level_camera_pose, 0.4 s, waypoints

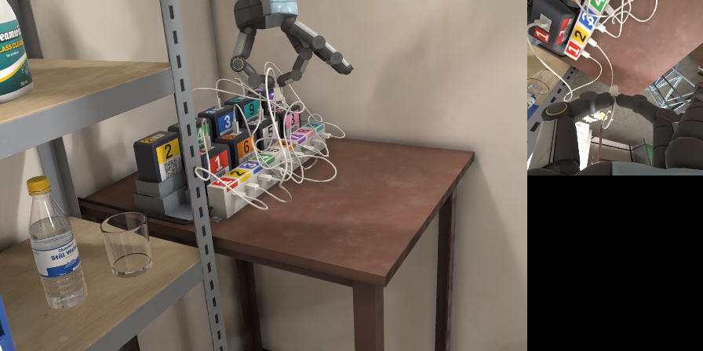R 4 231 1006, 7 97 -21, 100 -6 5, 4, tips 0 -16 159, 30 126 155, 0 12 160, -30 124 157. Base. Camera 484, -3 37 93, 100 9 0
R501558501507597479600494505004t500500500i500500500m500500500r500500500 B500500500

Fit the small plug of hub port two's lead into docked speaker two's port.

R467557517488590459597501474000t500514491m500478485
